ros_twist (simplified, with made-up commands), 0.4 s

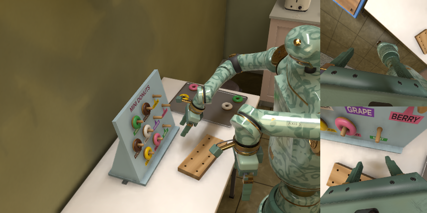R 487 -247 101, 43 -5 -90, -1 -100 5, 66. L 359 386 434, 0 0 -100, 0 -100 0, 110. Base. Camera 567 1164 1279, 1 -80 -60, -100 1 -4

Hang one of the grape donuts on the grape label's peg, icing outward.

right_twist: {linear: {x: -0.039, y: -0.066, z: -0.004}, angular: {x: 0.00, y: 0.59, z: 0.33}}
right_gripper: {position: 0.066}
left_twist: {linear: {x: 0.000, y: 0.000, z: 0.000}, angular: {x: 0.00, y: 0.00, z: 0.00}}
left_gripper: {position: 0.110}
cmd_vel: {linear: {x: 0.000, y: 0.000}, angular: {z: 0.000}}
